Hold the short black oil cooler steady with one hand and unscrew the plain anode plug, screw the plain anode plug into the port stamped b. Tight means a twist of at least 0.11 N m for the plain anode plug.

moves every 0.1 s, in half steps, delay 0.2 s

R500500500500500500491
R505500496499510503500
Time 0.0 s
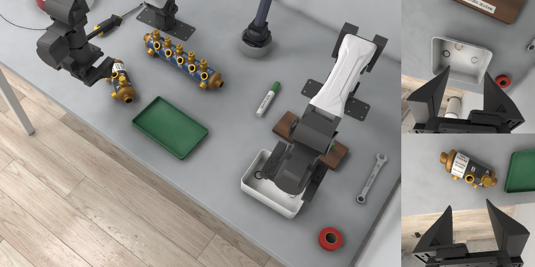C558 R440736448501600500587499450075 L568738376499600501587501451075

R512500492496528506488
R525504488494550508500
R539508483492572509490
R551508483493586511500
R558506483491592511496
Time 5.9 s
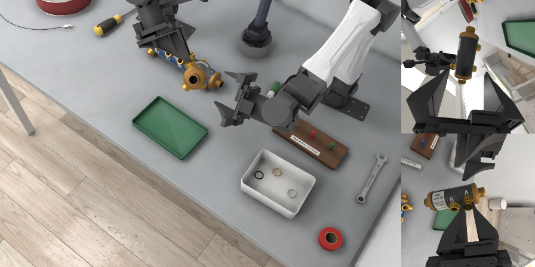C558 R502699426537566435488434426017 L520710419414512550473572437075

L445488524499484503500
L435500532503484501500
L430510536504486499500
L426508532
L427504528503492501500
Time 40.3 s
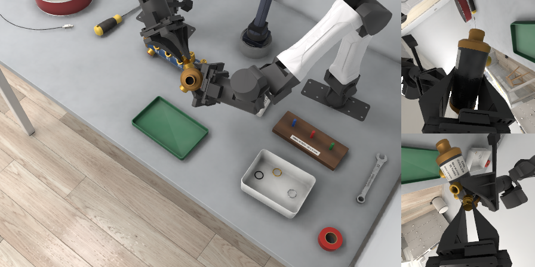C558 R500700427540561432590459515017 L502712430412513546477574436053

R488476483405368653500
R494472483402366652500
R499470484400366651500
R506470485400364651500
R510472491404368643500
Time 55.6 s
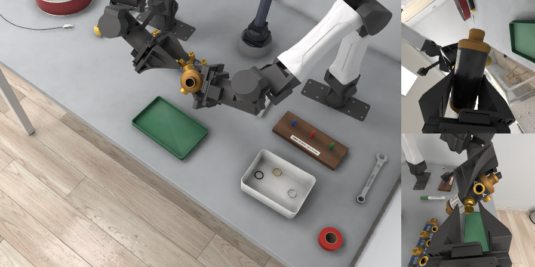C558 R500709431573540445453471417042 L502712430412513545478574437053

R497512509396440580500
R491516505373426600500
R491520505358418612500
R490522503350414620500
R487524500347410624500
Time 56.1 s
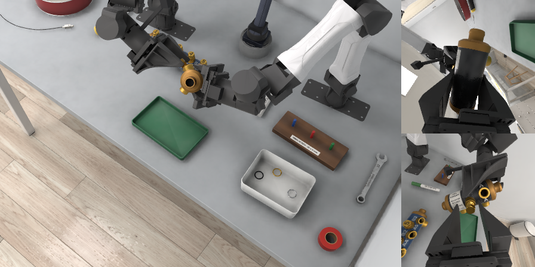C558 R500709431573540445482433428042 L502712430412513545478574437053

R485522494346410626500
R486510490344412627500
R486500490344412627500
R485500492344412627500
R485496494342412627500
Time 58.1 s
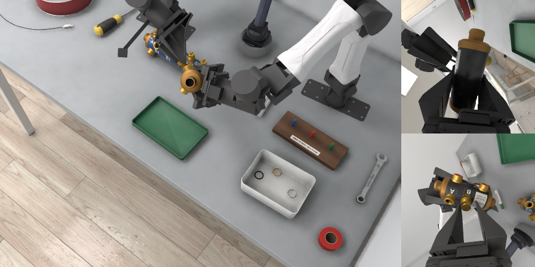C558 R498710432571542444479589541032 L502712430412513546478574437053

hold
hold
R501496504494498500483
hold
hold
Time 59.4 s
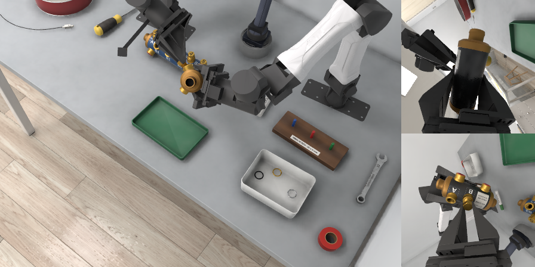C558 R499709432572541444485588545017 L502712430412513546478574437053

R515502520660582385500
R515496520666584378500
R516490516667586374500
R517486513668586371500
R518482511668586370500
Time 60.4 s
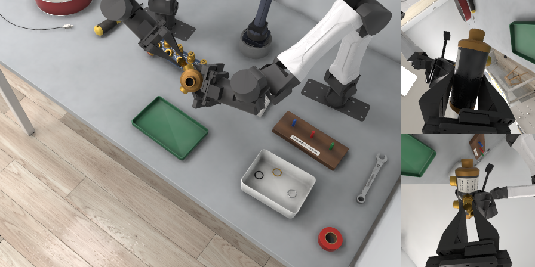C558 R498709431572541445568442546017 L502712430412513546478575437053

R499474485655588369500
R498472486653588370500
R496474487653588370500
R494478489644584379500
R496486493630578395500
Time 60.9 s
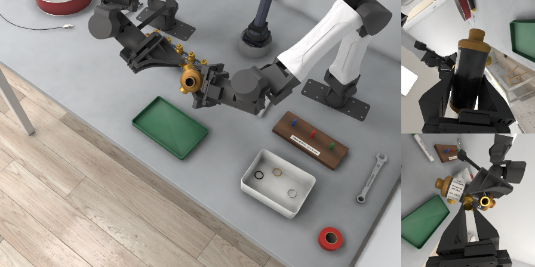C558 R498709430573540444507415448017 L502712430412513545478574436053

R499492498605564415500
R503496503574546442500
R504498505
hold
R501498502513510489525
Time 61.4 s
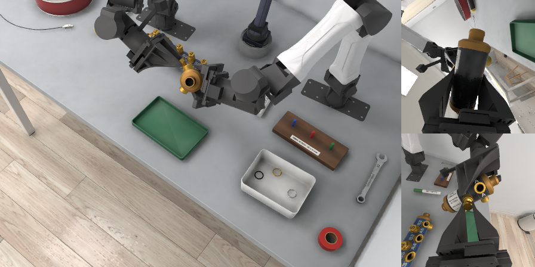C558 R498709431572540444458461418017 L502712430412513546478574437053

R501498502
hold
hold
R502500506482490514500
R501504510448470540500
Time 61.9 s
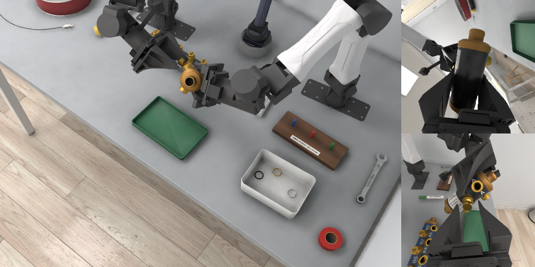C558 R498709431572540443451471418042 L502712430412513546478574437053

R500510513413448568500
R498512513382430591500
R496514506365418607500
R495516504353412617500
R494520502349410623500
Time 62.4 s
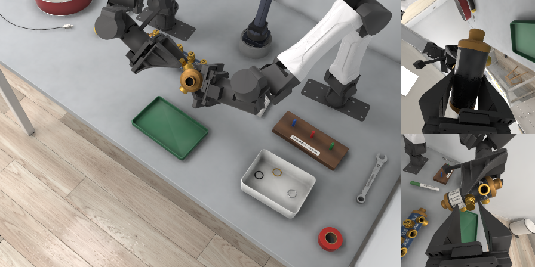C558 R499710432572541444474440424042 L502712430412513546478574437053

R492522496347408626500
R489516493346410626500
R489502491344412629500
R486496490344412627500
R487496492344412627500
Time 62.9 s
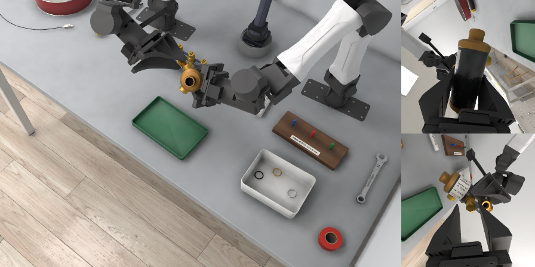C558 R498710431572541444550414502042 L502712430412513546478574437053

R487488492342412627500
R489478485338412629500
R489474480335412627500
R494478481337414627500
R497484484339414626500
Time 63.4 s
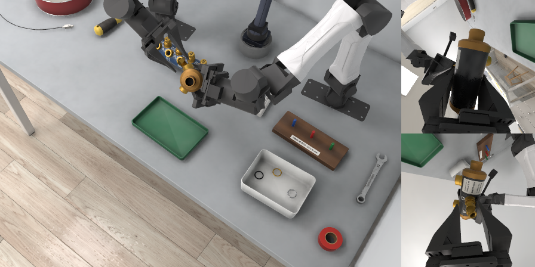C558 R498708431572541443566488574042 L502712430412513546478574437053

R501482485339414626500
R505480490342416623500
R504482494352420614500
R504488499377434593490
R501496502412454565500
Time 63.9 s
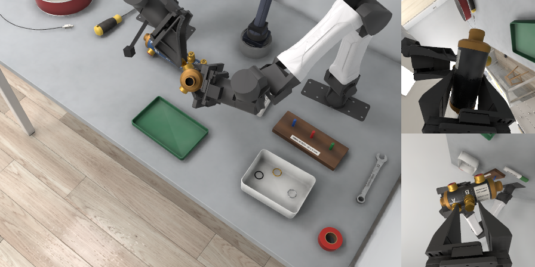C558 R499708431572540444512573567042 L502712430412513546478574437053

R501500504444470541500
R501496504
R501492502478490511500
hold
hold
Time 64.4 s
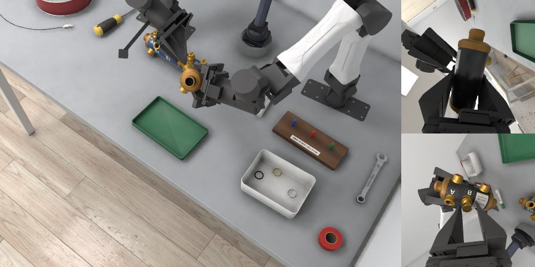C558 R499709431572541444480589540032 L502712430412513546478574437053

hold
hold
R501494504494498500483
hold
hold
R501494504494498500497
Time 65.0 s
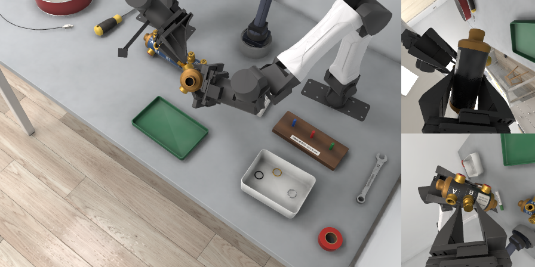C558 R499709431572541444478590538019 L502712430412513546478574437053

R501496504501500496500
R502502506531518473496
R502508508567538447500
R506510513602558420500
R509510516632572400500
R509504516648580386500
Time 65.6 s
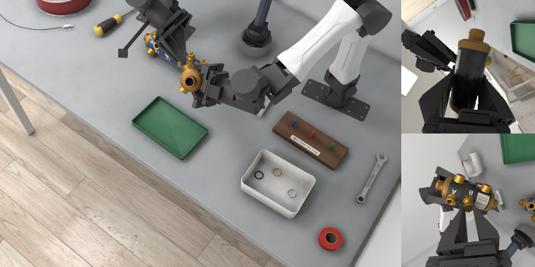C558 R499709431572540444483589542017 L502712430412513546478574437053

R511500515658586377500
R513494515660588372500
R515488514663588369500
R517484513662588365500
R516480510664588364500
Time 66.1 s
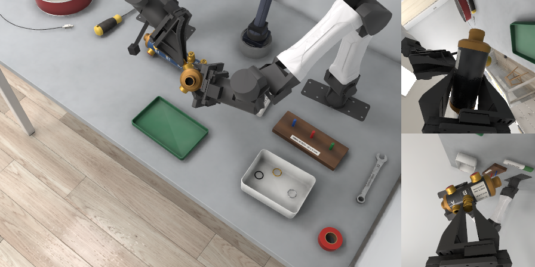C558 R499709431571540442544540581017 L502712430412513546478574437053

R513474500662588363500
R510470492659588362500
R508476491657588362500
R505484490656588365500
R503484489654588366500
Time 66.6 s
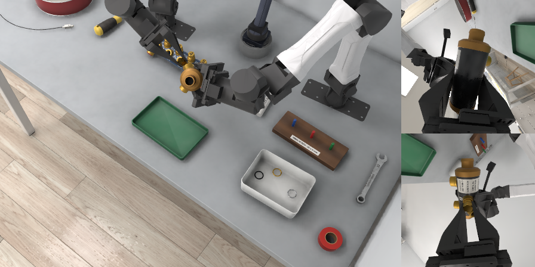C558 R499709431569540440568435535017 L502712431412513547478575437053

R500484487652588366500
R498480488650588367500
R496478489646588368500
R499482492634580381500
R503486497614570400500
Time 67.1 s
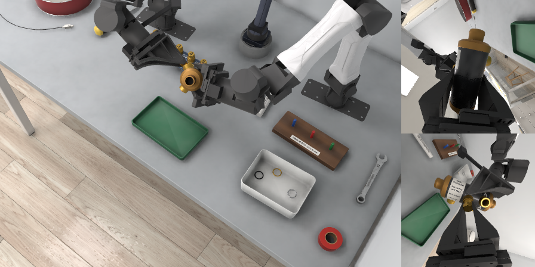C558 R499709431568543441508415448017 L502711430412513546477574437053

R504490501584552428500
R505492503556536452500
R503494503
R503494503516514484525
hold
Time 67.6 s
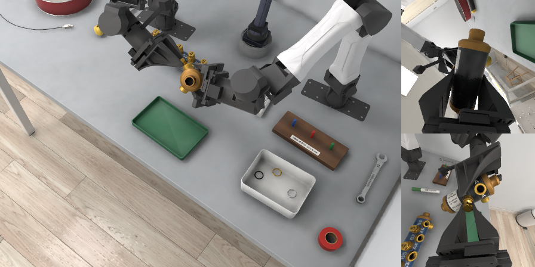C558 R499709431569544442456463418017 L502712430412513546478574437053

R503494501
hold
R503498501493498504500
R502500508467478528500
R502504512432454556500
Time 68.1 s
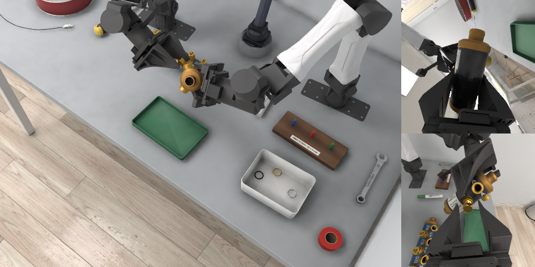C558 R499709431569543442450470419042 L502712430412513546478574437053

R498508513400432581500
R495512510375416602500
R494516506361408615500
R494520506354404621500
R492520502351402624500
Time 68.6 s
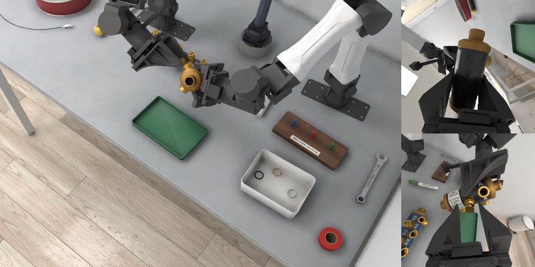C558 R499709431569544442481434428042 L502712430412513546478574437053

R490518495350402627500
R489506491349404629500
R486496488347406630500
R484496489347408630500
R482494491347408630500
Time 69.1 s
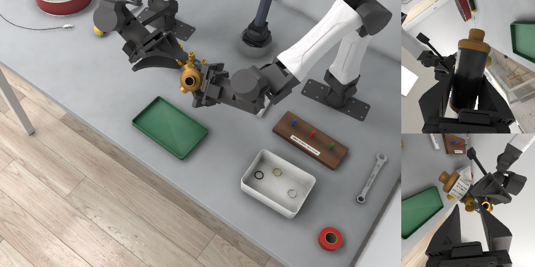C558 R499710432570543443547412492042 L502712430412513546478574437053

R484484490342408629500
R486474483340408630500
R490474482340410628500
R494482483342410629500
R498484486342410629500
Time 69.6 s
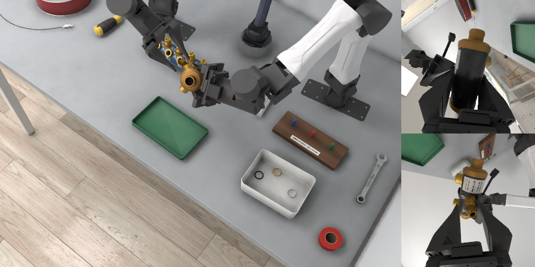C558 R498708431570542442567489573042 L502712430412513546478574437053

R501482489342412627500
R503480495347416617500
R504482501361424604490
R504490505395442578500
R502498506431460552500
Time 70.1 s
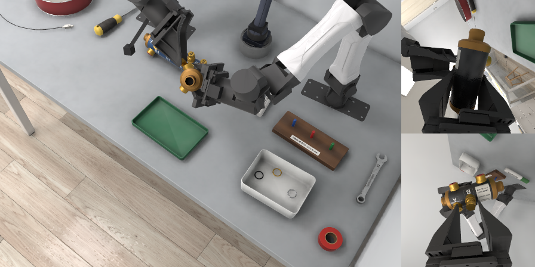C558 R498708431571541442512573567042 L502712430412513546478574437053

R504496505
R501494504473486515500
R501492502484492507500
hold
hold
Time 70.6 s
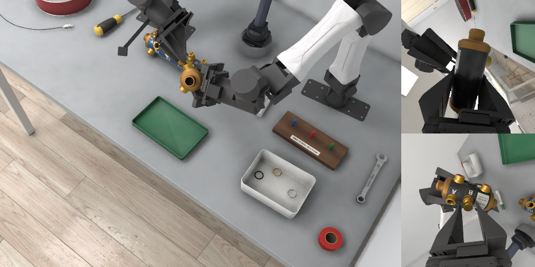C558 R498709432571541443479590539032 L502712430412513546478574437053

hold
R501494504494498500482
hold
hold
hold
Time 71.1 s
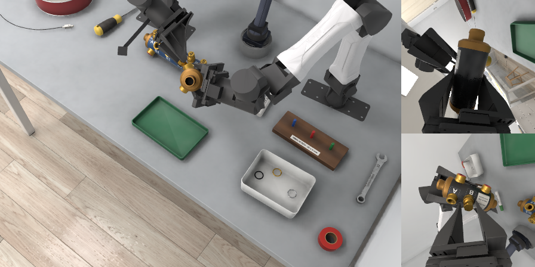C558 R498709432571541443478590538018 L502712430412513546478574437053

R501494504499500496500
R502504506532516475500
R504512511568536450500
R509514516605556424500
R513514519634572402497
R513508521653580389500
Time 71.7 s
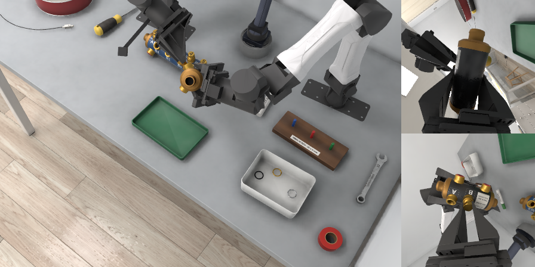C558 R499709432571541443491586550017 L502712430412513546478574437053

R515502520661584380500
R515496520665586375500
R516488518667586372500
R519482513668586370500
R519476506665586368500
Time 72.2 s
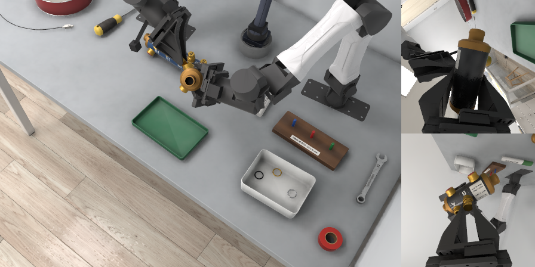C558 R498709432571542443553520582017 L502712430412513546478574437053

R516470497665586366500
R511464490660586366500
R508470487658586366500
R506476485657586369500
R501472485655586369500
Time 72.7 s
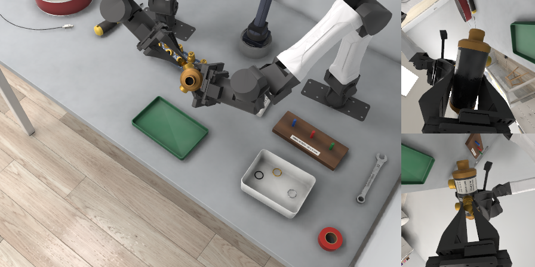C558 R499709432572542445563427527017 L502712430412513546478574437053

R499468485651588369500
R497468484649586369500
R494472483644586375500
R494478487632580388500
R495486491614570404500
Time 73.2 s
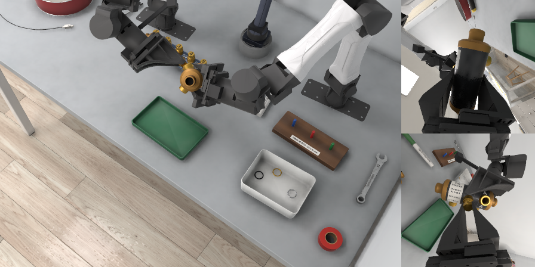C558 R499709431573540444500419441017 L502711430412512546478574436053

R499492498586554430500
R504496505557536454500
R504496505
R502496506517512486525
hold
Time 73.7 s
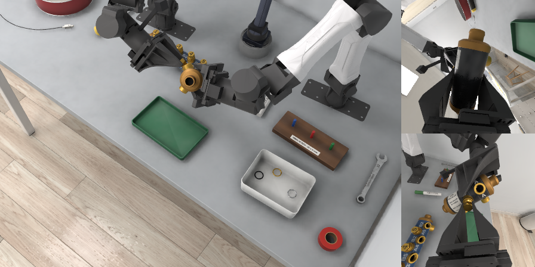C558 R499709431572540443455464418017 L502711430412512546477574437053

R501498502
hold
R501500504495498504500
R502504508466480526500
R501510510431460554500
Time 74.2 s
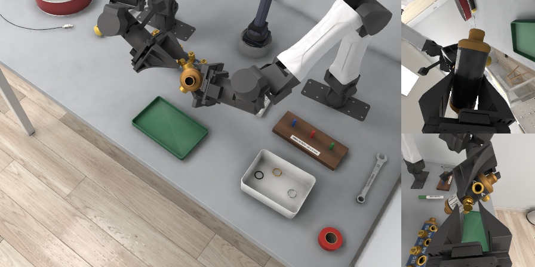C558 R499708431572540443453468418042 L502711430412512546477574437053

R497514511398440580500
R494518508373426600500
R492516502358416614500
R492518502350412620500
R491518499347410626500
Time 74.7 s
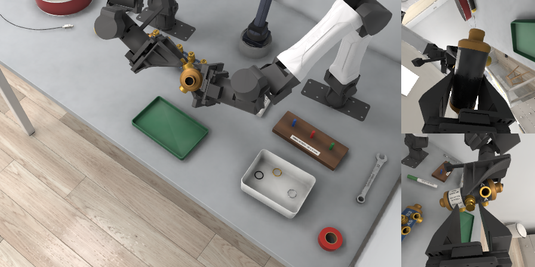C558 R499710432572540443489426433042 L502711430412512546477574437053

R490516495346410628500
R489508491346412628500
R486498490346414628500
R484498490344414629500
R485496492342412629500
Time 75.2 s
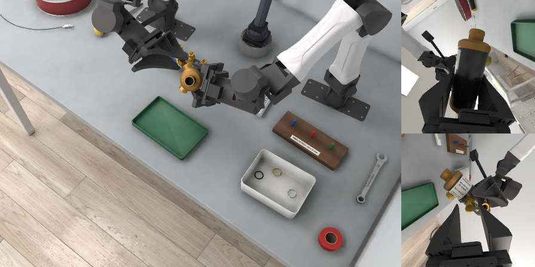C558 R499710431572541444556418512042 L502711430412512546477574437053

R488484489340412630500
R490476482338412629500
R494478481340414628500
R494484483342416627500
R498486486340414628500
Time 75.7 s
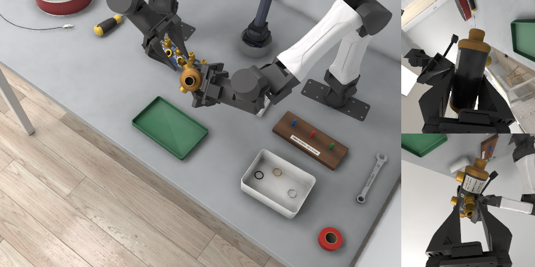C558 R498708430571540443563500578042 L502711430412512546477574437053

R501480489339414626500
R502480493347420619500
R501484497362428606490
R503492501396444580500
R502500506429462553500
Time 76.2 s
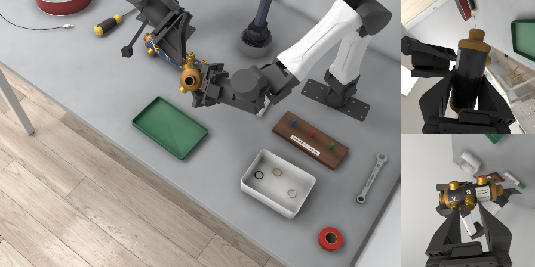C558 R498708431572540443505579561036 L502711430412512546477574437053

R501498504
R501496504474486517500
hold
R501490502
hold
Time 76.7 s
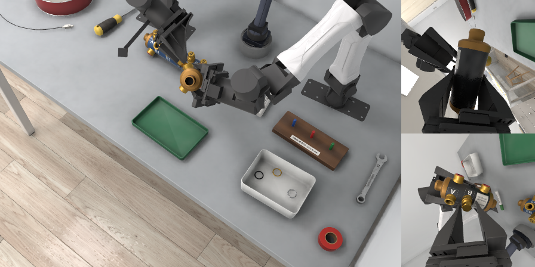C558 R498709431571541443478590538032 L502711430412512546477574437053

hold
R501492502494498500483
hold
R501492502494498500500
R501494504494498500497
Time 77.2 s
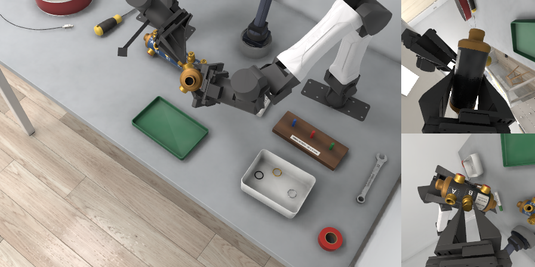C558 R499709431571541443477590536017 L502711430412513546477574437053

R501500504515508487500
R502508508551528462497
R504512511588548435500
R507514516621566412500
R510510518643578397500
R513502519656584386500
R515496520663586380497
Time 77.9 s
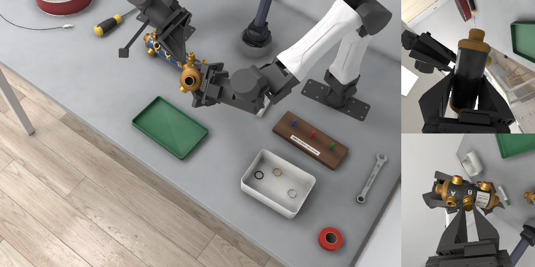C558 R499709432572540444502580560017 L502712430412513546478574437053

R516488518665586375500
R517484513666586370500
R518478511665586368500
R516472503663586367500
R513466494662588365500
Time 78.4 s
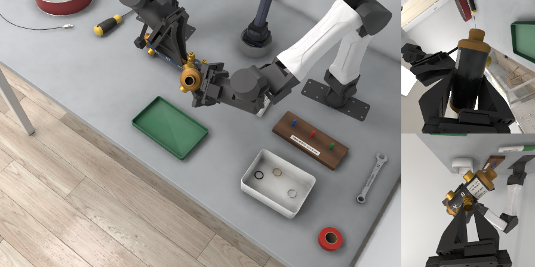C558 R499709432571542443558511581017 L502712430412513546477574437053

R510468491660588366500
R506474487659588368500
R504478486657586369500
R501476483655588369500
R499474484653588368500
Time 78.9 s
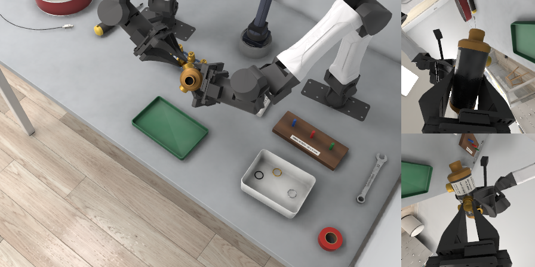C558 R499709431571542444556418510017 L502711430412512546477574437053

R495474485651588369500
R495476485643584378500
R497480490628576391500
R499486498604562413500
R503492503573544440500
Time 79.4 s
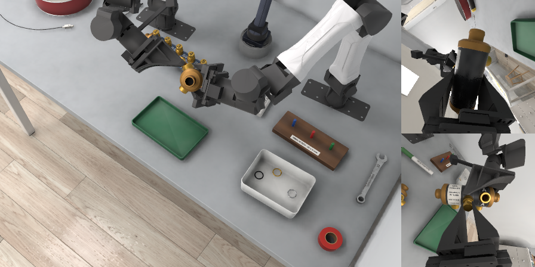C558 R499709431572541444487429431017 L502711430412512546477574436053

R504494507545528464500
R504496505
R503496503511510490525
hold
hold
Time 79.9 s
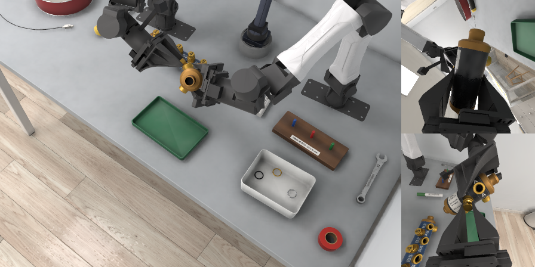C558 R499709431572541444455467417017 L502711430412512546477574436053

hold
R502498506482490514500
R501502510448468540500
R498506513413448568500
R495510512382430591500
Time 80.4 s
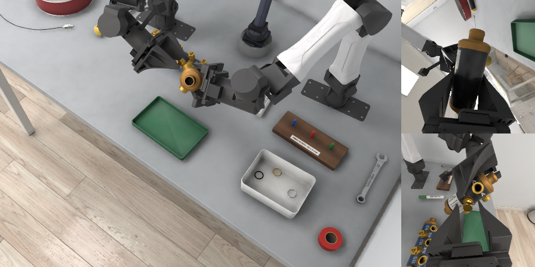C558 R499709431572540444453468417042 L502711430412512546477574436053

R494512506363418608500
R493518504353412617500
R492522502349408623500
R491524497347408626500
R489518491346410626500
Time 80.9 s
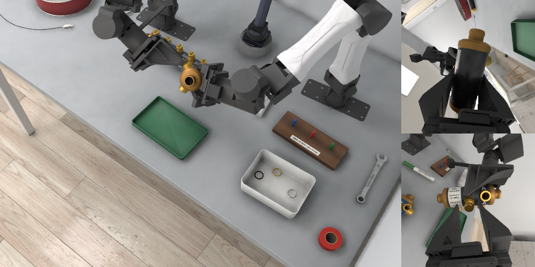C558 R499709432572541444504417445042 L502711430412512546477574436053

R488504489346412626500
R486496488344412627500
R484496490344412627500
R486486490340410628500
R487476485336412629500
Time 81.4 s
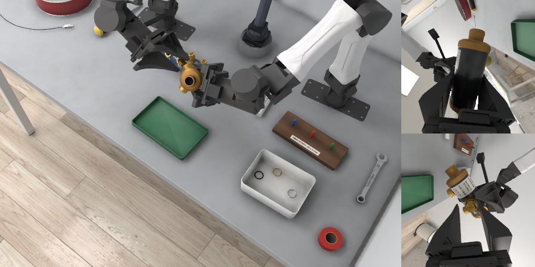C558 R499711431572542445564428528042 L502711430412512546477574436053

R489472480336412629500
R492476482338414629500
R497482484340414628500
R499480485337414627500
R501480491342416621500
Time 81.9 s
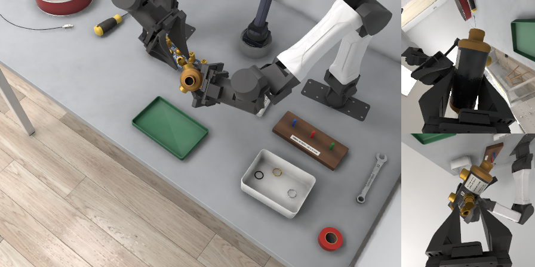C558 R499707430571541443554519582042 L502711430412512546477574436053

R501482497353422611500
R501488502379434592490
R502496506
R502498508444468541500
hold
